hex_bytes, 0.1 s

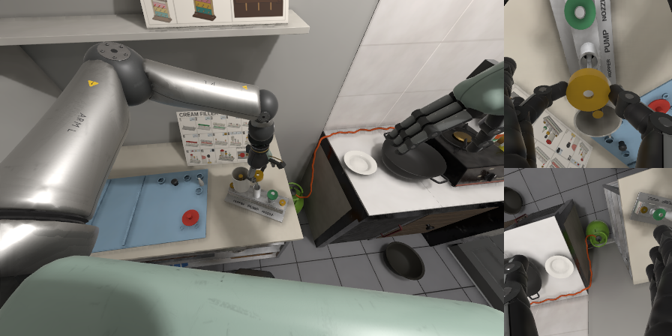R 375 244 245, 0 100 0, -99 0 10, 126, tips 0 -75 145, 23 74 147, 0 74 147, -23 74 147. L 23 549 378, -1 100 -1, -59 -1 -81, 39, tips 0 30 145, 23 -79 145, 0 -27 146, -23 -78 145. Base. Camera 1603, 0 80 60, 100 0 0

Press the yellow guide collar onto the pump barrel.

8008067FE8008008000008008008008008008008008008008008008007FC7FE870800800800CEA800800800800800800800800800800800800800800800
